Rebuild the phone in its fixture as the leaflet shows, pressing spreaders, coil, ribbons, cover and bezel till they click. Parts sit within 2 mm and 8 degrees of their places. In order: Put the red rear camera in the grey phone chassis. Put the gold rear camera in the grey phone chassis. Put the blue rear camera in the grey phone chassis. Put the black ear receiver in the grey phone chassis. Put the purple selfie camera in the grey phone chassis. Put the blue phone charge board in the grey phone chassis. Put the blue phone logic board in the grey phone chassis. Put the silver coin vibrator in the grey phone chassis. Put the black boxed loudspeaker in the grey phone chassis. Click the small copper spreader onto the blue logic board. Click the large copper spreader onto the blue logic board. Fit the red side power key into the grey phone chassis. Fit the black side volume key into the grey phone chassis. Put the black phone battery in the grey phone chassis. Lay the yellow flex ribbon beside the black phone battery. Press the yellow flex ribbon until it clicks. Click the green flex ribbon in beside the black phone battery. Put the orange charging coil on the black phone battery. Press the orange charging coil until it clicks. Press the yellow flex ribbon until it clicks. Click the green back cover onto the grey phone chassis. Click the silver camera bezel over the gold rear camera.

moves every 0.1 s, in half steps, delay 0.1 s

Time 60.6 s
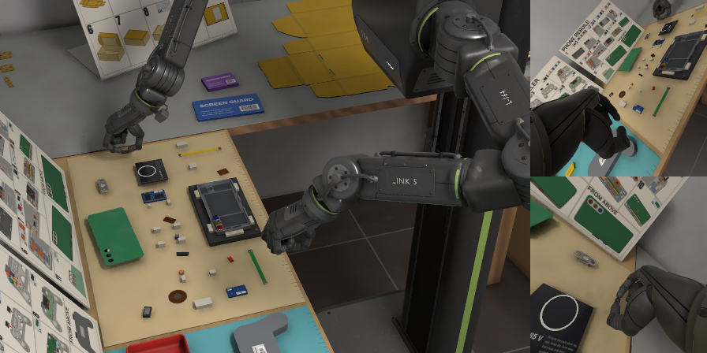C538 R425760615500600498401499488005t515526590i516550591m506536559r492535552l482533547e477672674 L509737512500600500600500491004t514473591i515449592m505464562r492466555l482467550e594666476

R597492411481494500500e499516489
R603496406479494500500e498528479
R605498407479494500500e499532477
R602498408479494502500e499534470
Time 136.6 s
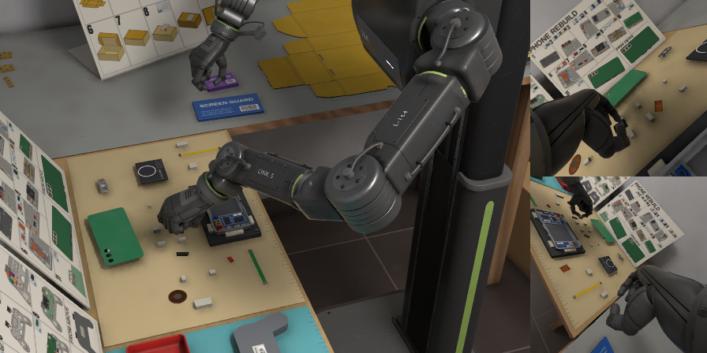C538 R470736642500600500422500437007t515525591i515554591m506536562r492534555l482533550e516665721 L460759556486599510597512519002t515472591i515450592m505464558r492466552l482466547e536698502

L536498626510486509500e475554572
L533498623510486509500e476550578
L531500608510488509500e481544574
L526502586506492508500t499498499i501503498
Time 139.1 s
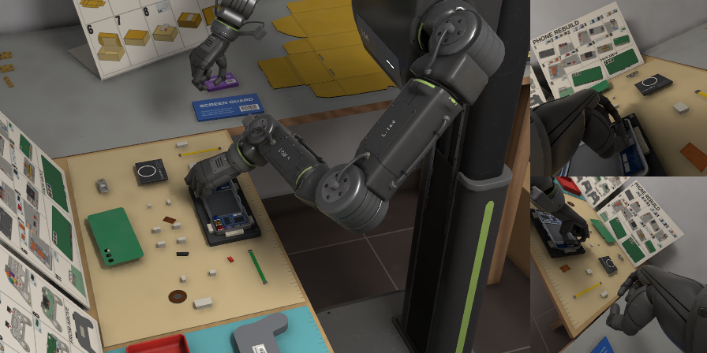C538 R470736642500600500422500437007t515525591i515554591m506536562r492534555l482533550e516665721 L468763587474592529592515537002t514472591i516451591m505464558r492466552l482466547e536713517

L508498496t501497499i500502500
L508498496
Lt501498499
Lt500499500i500501499
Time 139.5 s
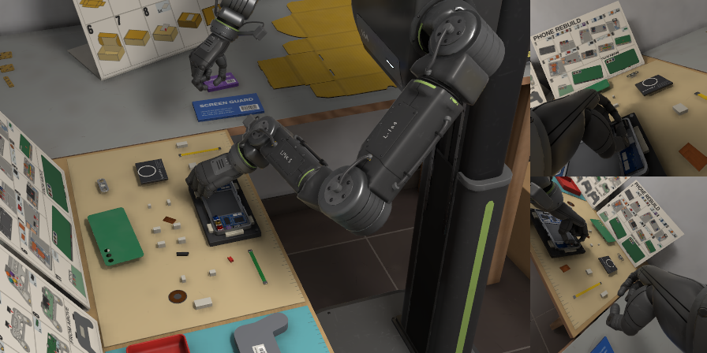C538 R470736642500600500422500437007t515525591i515554591m506536562r492534555l482533550e516665721 L468763587474592530592514537002t514472591i515451592m505464558r492466552l482466547e537713516

Lt499501500i500500499
Lt499502500i500499499
Li500498500
Lt500501500m500500501r500500501l500500501
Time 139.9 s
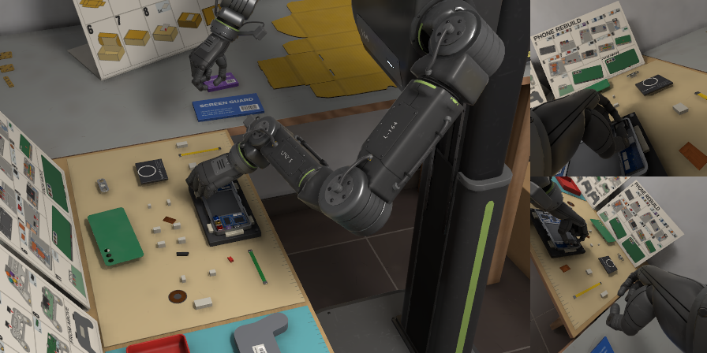C538 R470736642500600500422500437007t515525591i515554591m506536562r492534555l482533550e516665721 L468763587474592530592514537003t514473591i515450591m505464558r492466552l482466547e537713516

L503496499t501500500m500500502r500500502
L503488499496500499500m500500503l500500501e488490498
L503476497493500496500r500500502l500500501
L501472496483500486500i499499500l500500501
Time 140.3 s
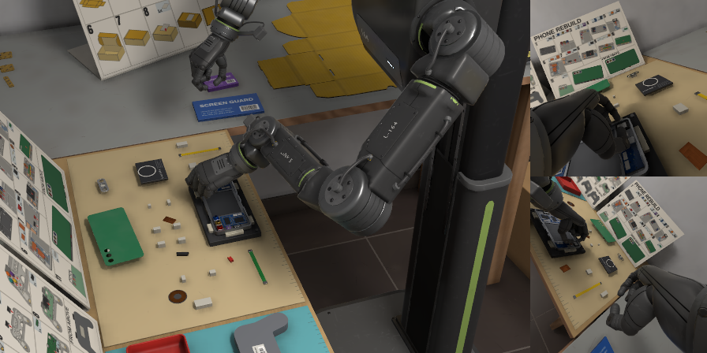C538 R470736642500600500422500437007t515525591i515554591m506536562r492534555l482533550e516665721 L469762587474592529592514537004t514473591i515449592m505464561r492466554l482466548e536712516

L501472496476500478500m500500501
L502474501469502471500e441454528
L502476501468502469500r500501501e401388530
L501478496467500471500l500501501e392362536
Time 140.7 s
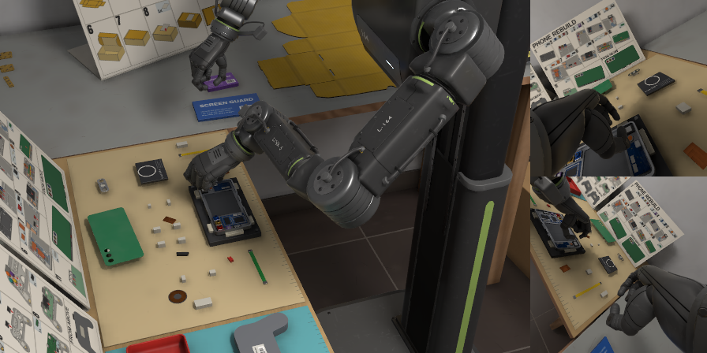C538 R470736642500600500422500437007t515525591i515554591m506536562r492534555l482533550e516665721 L469758586486598516593508536005t514473591i515448592m505464562r492466555l482466549e527705519

L499480489469498473500e406362540
L502486488477498480500e441406534
L502490492
L504494495l501500500
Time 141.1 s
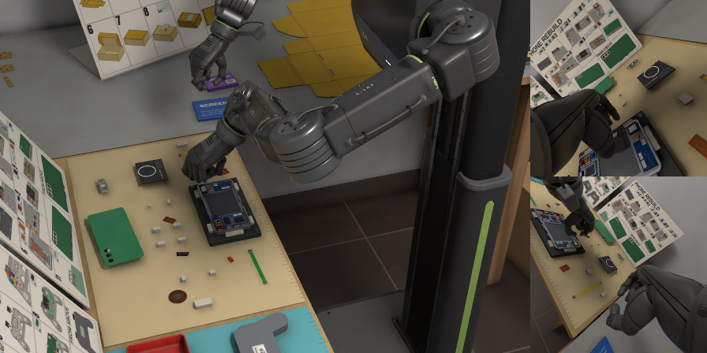C538 R470736642500600500422500437007t515525591i515554591m506536562r492534555l482533550e516665721 L469756585499600501594501535005t514473591i515448592m505464562r492467556l482467550e515687524

hold
hold
hold
L502500501501514503500t500505500i500496500e497486495
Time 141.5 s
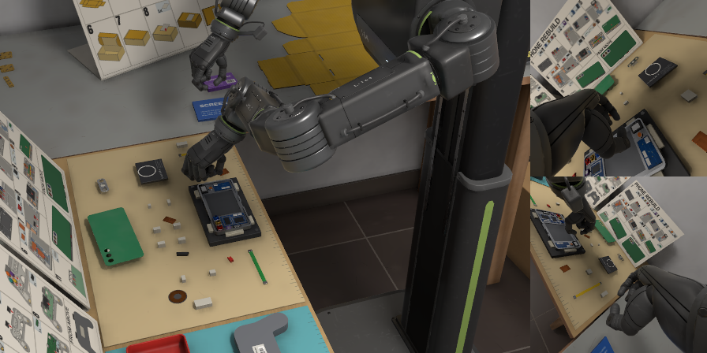C538 R470736642500600500422500437007t515525591i515554591m506536562r492534555l482533550e516665721 L469755584500600500594500535005t514473591i515448592m505464562r492467556l482467550e514686524

L502500501501528504500
L504500501503540505500
L503502499503546505500t500501500e508480469
L504502501505548506500
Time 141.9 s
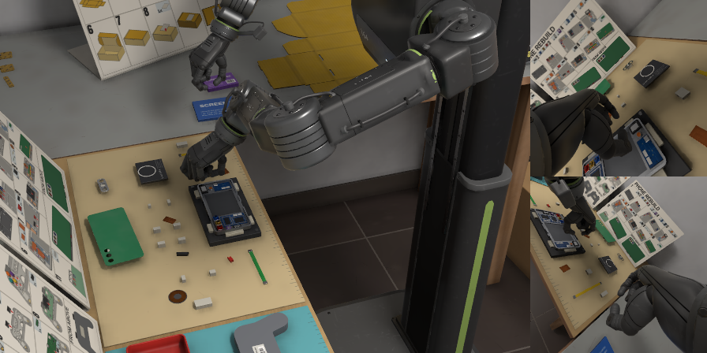C538 R470736642500600500422500437007t515525591i515554591m506536562r492534555l482533550e516665721 L469755585498600500598502520011t514478591i515444592m505464562r492467556l482467550e515683521

L502502501504550508500
L502500501504550508500
L502500501504550508500e511484470
L504500501505550506500
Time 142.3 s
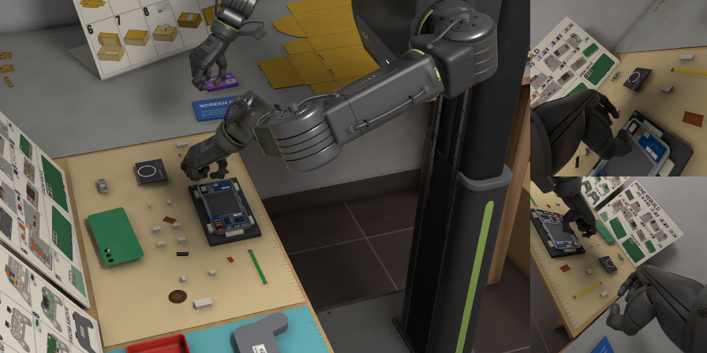C538 R470736642500600500422500437007t515525591i515554591m506536562r492534555l482533550e516665721 L469756585495600503600505492011t514478591i515444592m505464562r492467556l482467550e517681516

L504502501505550506500
L502502501505550506500e506480481
L502502501504550508500
L502502501504548508500
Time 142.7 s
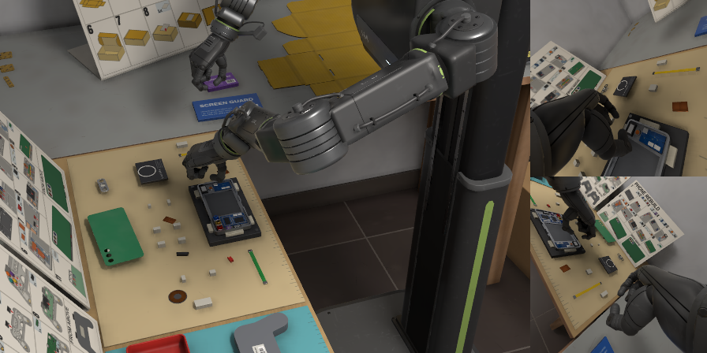C538 R470736642500600500422500437007t515525591i515554591m506536562r492534555l482533550e516665721 L469757585493600507593509464011t514478591i515444592m505464562r492467556l482467550e518678512

L502502501505548506500
L502502501505550506500
L500500500505550506500
L500500500504550508500
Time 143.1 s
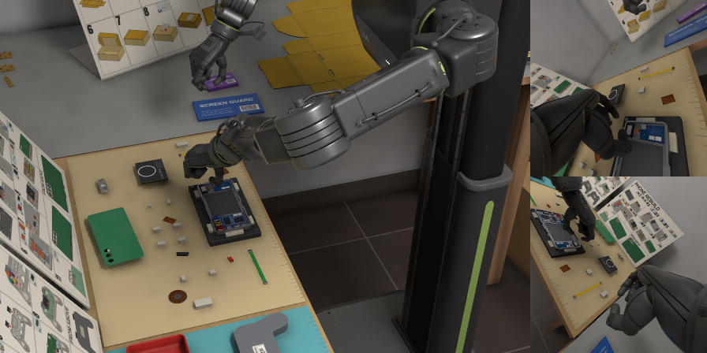C538 R470736642500600500422500437007t515525591i515554591m506536562r492534555l482533550e516665721 L468757586492599511579513440011t514478591i515444592m505464562r492467556l482467550e518674511

L500500500504550508500
L501500503505550506500
L501500503505548506500
L502502501503548505500
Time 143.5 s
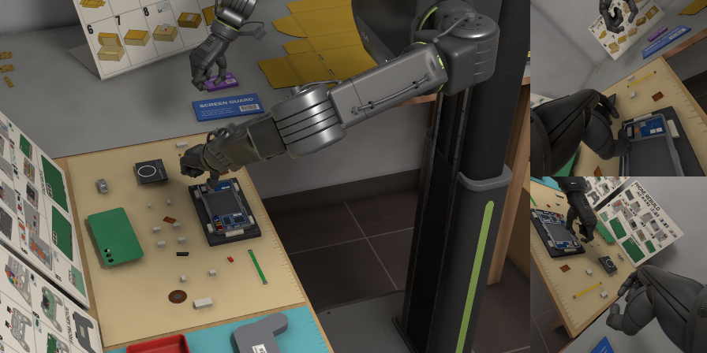C538 R470736642500600500422500437007t515525591i515554591m506536562r492534555l482533550e516665721 L468757587492598515558517420011t514478591i515444592m505464562r492467556l482467550e515669514

L502504501503548505500
L501514498503540505500e488508526
L501520498503530505500
L503522499501518503500
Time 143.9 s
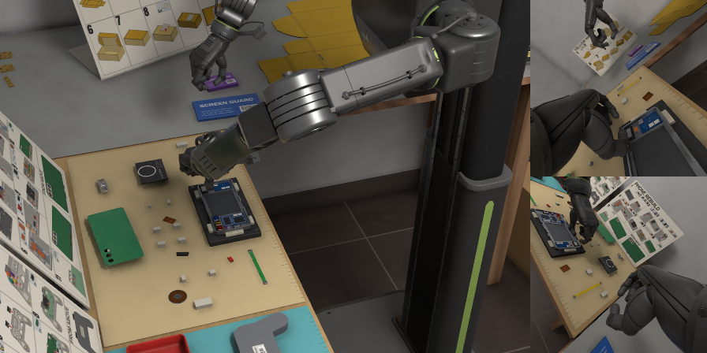C538 R470736642500600500422500437007t515525591i515554591m506536562r492534555l482533550e516665721 L468759587493598519535520409011t514478591i515444592m505464562r492467556l482467550e513669518

L503516499
L503510499
L503508499
hold
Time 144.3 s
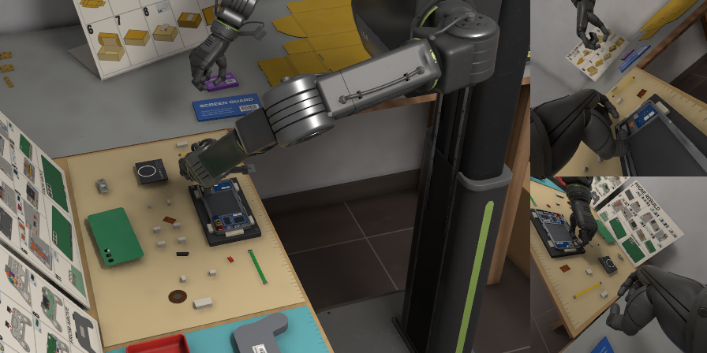C538 R470736642500600500422500437007t515525591i515554591m506536562r492534555l482533550e516665721 L467762587494598520530521407011t514478591i515444592m505464562r492467556l482467550e513671519

hold
hold
hold
L504502499
L504504499
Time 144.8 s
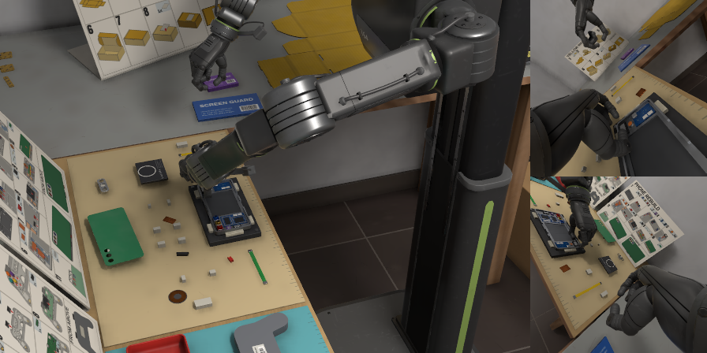C538 R470736642500600500422500437007t515525591i515554591m506536562r492534555l482533550e516665721 L468762587494598520530521407011t514478591i515444592m505464562r492467556l482467550e513672520

L504506499
L503508499
hold
L503502499
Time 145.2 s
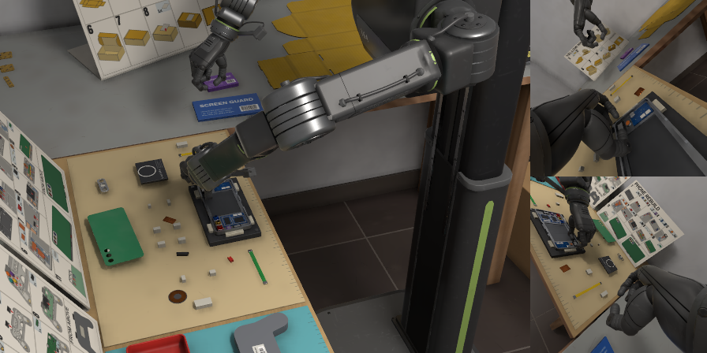C538 R470736642500600500422500437007t515525591i515554591m506536562r492534555l482533550e516665721 L468764587494598520530521407011t514478591i515444592m505464562r492467556l482467550e513673520

hold
Lt500497500i500503500
Lt500495500i500505500
Li500505500
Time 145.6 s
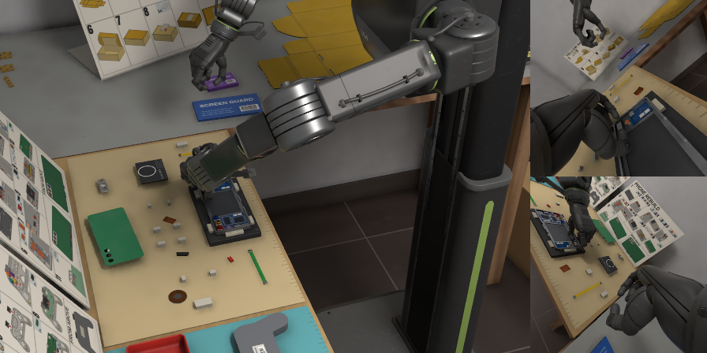C538 R470736642500600500422500437007t515525591i515554591m506536562r492534555l482533550e516665721 L468764587494598520530521407008t514476591i515446592m505464562r492467556l482467550e513673520

Lt500501500i501505500
Li501505500
Li501505500
Li500505500
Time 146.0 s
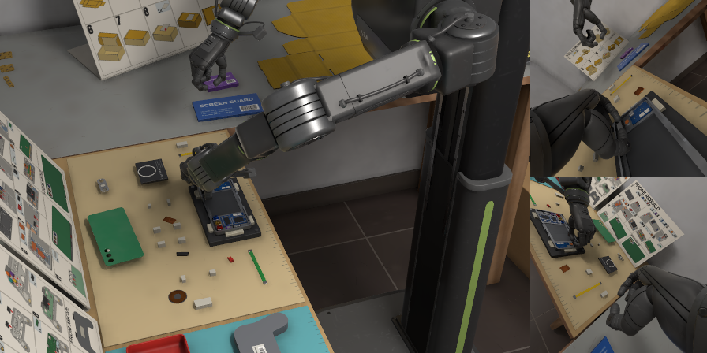C538 R470736642500600500422500437007t515525591i515554591m506536562r492534555l482533550e516665721 L468764587494598520530521407006t514477591i516452592m505464562r492467556l482467550e513673520

Li500505499
Lt500497499i500502499r500500499
Lt500496499i500501499m500499498r500500498l500500499
Lt500499500i500502500m500499500r500499500l500500501
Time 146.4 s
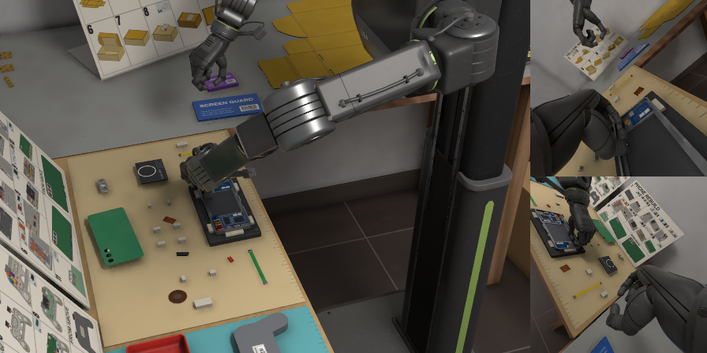C538 R470736642500600500422500437007t515525591i515554591m506536562r492534555l482533550e516665721 L468764587494598520530521407003t514476591i516456591m505464562r492467555l482467550e513673520

Lt500498499i500502499r500499500l500499500
Lm500500499r500500499l500500499
Lt500497499i500502499m500500498r500500498l500500498
Lm500500497r500500498l500500498
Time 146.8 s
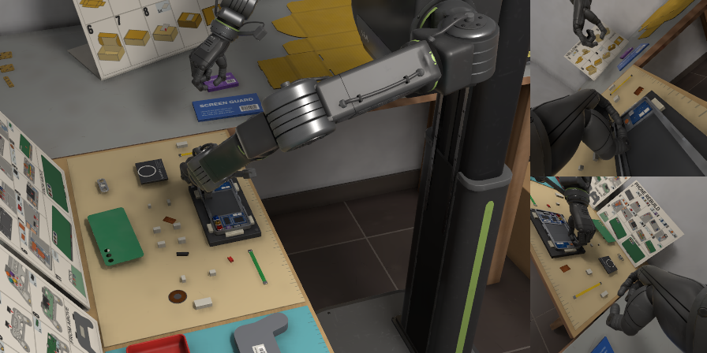C538 R470736642500600500422500437007t515525591i515554591m506536562r492534555l482533550e516665721 L468764587494598520530521407001t515475591i516458590m505463560r492466554l482467549e513673520

Li500501500r500500498
Ll500500499
L502498501r500499499
L503498499
hold
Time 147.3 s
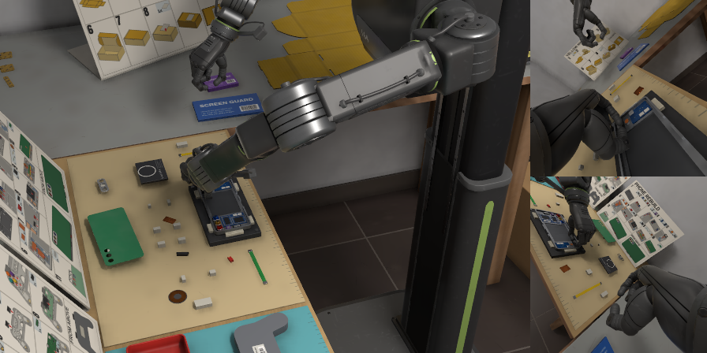C538 R470736642500600500422500437007t515525591i515554591m506536562r492534555l482533550e516665721 L468764587494598520530521407001t515474591i516459590m505463558r492465552l482467547e513673519

hold
Lt500500499i499496501m500500501r500500501
Lt500502499i499490501m500500502r500500502l500500501
Lt500504500i498486501m500501503l500501502
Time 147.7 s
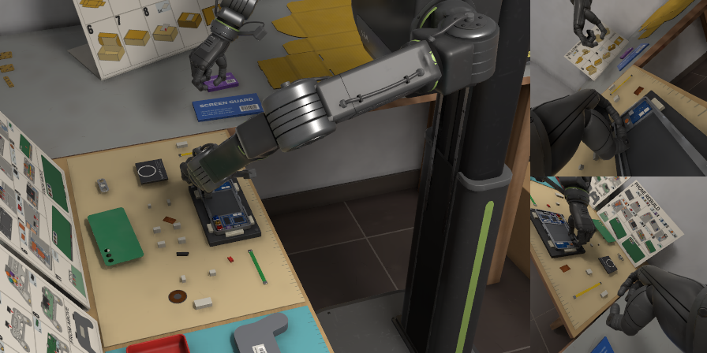C538 R470736642500600500422500437007t515525591i515554591m506536562r492534555l482533550e516665721 L468764587494598520530521407003t515475590i516455591m506463559r492465553l482467547e513673519

Lr500500502
Li499494500m500500502l500500501
Ll500500501
Lr500501501
L503498499
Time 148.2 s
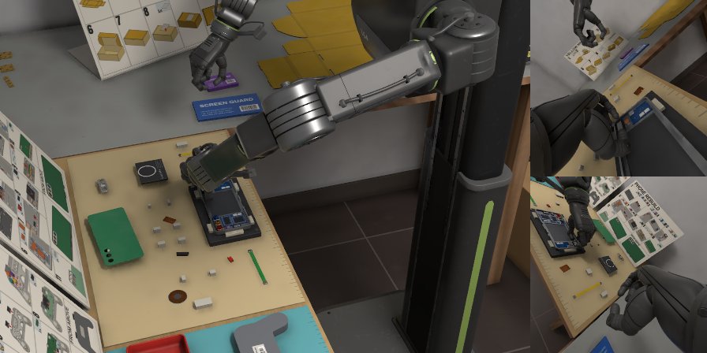C538 R470736642500600500422500437007t515525591i515554591m506536562r492534555l482533550e516665721 L468764587494598520530521407011t515478591i514444592m505464562r492466555l482468550e513673519

L503488499498500499500
L503478499496500499500
L497468501487500496500
L493466502475500492500
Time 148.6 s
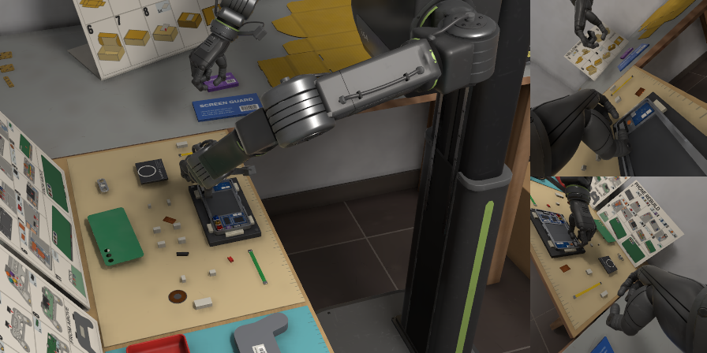C538 R470736642500600500422500437007t515525591i515554591m506536562r492534555l482533550e516665721 L468761587495598517530518406011t515478591i514444592m505464562r492466555l482468550e512669520

L489466501469500490500e471416573
L489470501469500490500e477426573
L492478498e487454548
L497488497488500498500
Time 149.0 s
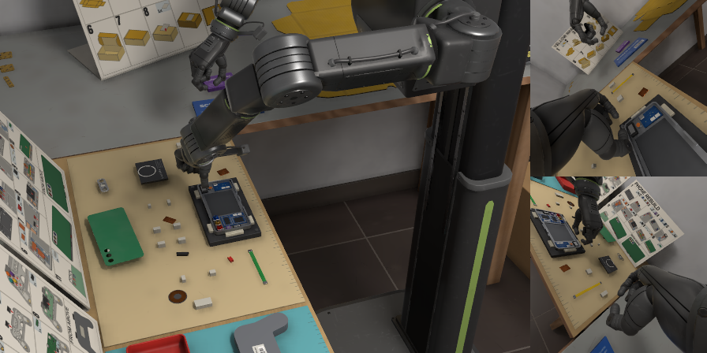C538 R470736642500600500422500437007t515525591i515554591m506536562r492534555l482533550e516665721 L466756587500600502531502405011t515478591i514444592m505464562r492466555l482468550e508657531

hold
hold
L503498499500500500500
hold
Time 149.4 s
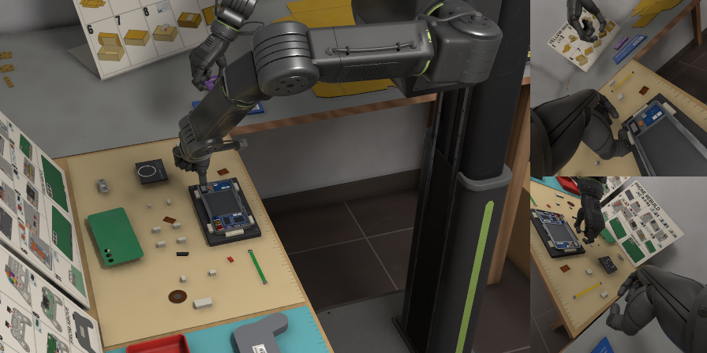C538 R470736642500600500423500437007t515525591i515554591m506536562r492534555l482533550e516665721 L466756586500600500531500405011t515478591i514444592m505464562r492466555l482468550e508656532

hold
Le502514488
Le505520476
L503500499e508528469
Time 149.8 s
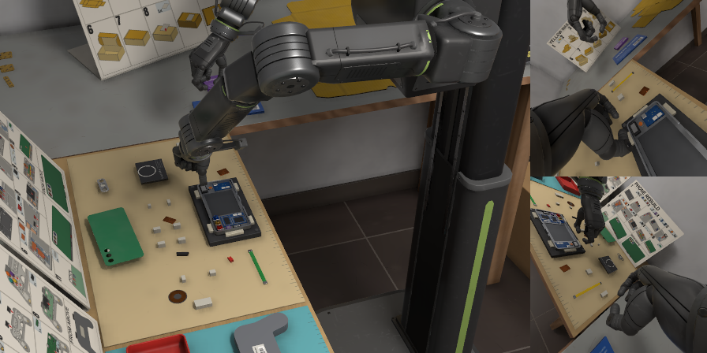C538 R470736642500600500422500437007t515525591i515554591m506536562r492534555l482533550e516665721 L466756586500600500531500405011t515478591i514444592m505464562r492466555l482468550e508657530

Le508532469
L503500499e508534467
Re500500500 Le513538466
Le513544466
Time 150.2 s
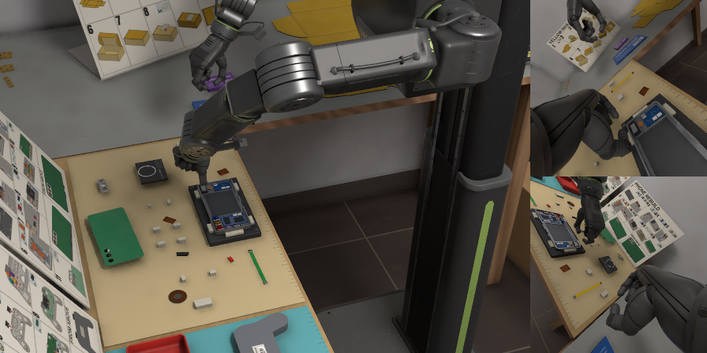C538 R470736642500600500422500437007t515525591i515554591m506536562r492534555l482533550e516665721 L466756586500600500530500405011t515478591i514444592m505464562r492466555l482468550e510662525

Le515550465
L503498499e520556462
Le521564465
Le525562466
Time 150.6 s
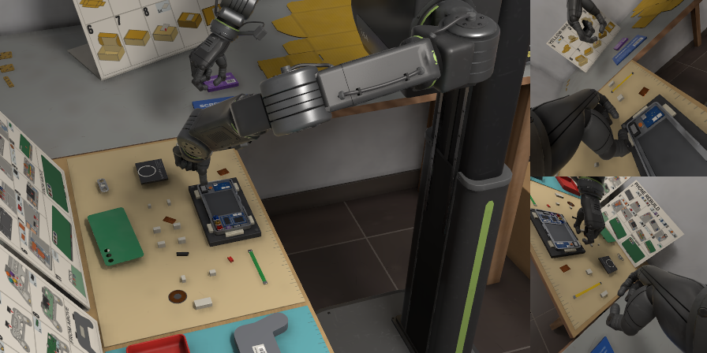C538 R470736642500600500422500437007t515525591i515554591m506536562r492534555l482533550e516665721 L466756587500600500530500405011t515478591i514444592m505464562r492466555l482468550e513670519

L501500496
hold
hold
L503498499
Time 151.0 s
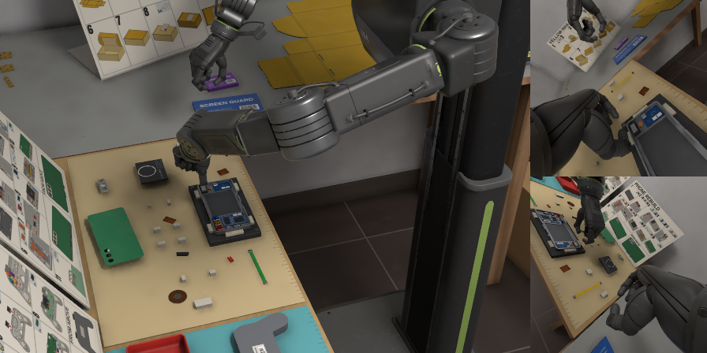C538 R470736642500600500422500437007t515525591i515554591m506536562r492534555l482533550e516665721 L466756586500600500531500405011t515478591i514444592m505464562r492466555l482468550e515675517

hold
hold
hold
Le490478512
Le482456524
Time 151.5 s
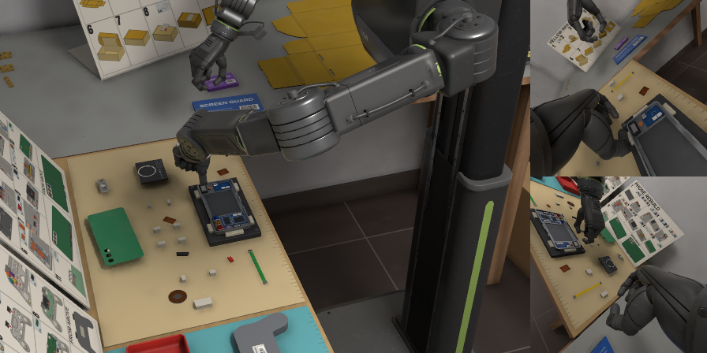C538 R470736642500600500422500437007t515525591i515554591m506536562r492534555l482533550e516665721 L466756586500600500531500405011t515478591i514444592m505464562r492466555l482468550e515674517

Le477448533
Le479450535
Le484456531
L499498496500498500500t499503500i499497500e484462531
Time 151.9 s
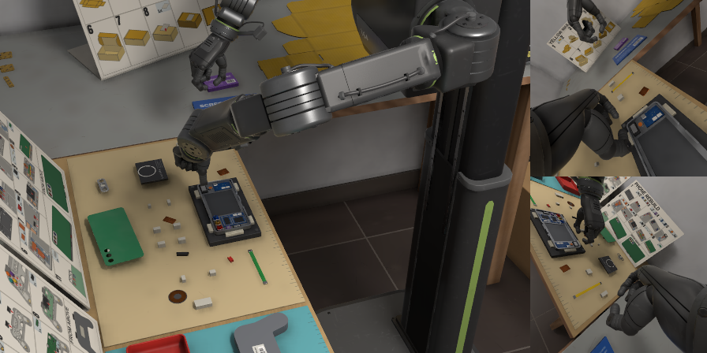C538 R470736642500600500422500437007t515525591i515554591m506536562r492534555l482533550e516665721 L466756587500600500530500405011t515478591i514444592m505464562r492466555l482468550e511666522

L494500486500488500500
L486502477500474500500i500498500
L479502468500462500500
L475504461500454500500
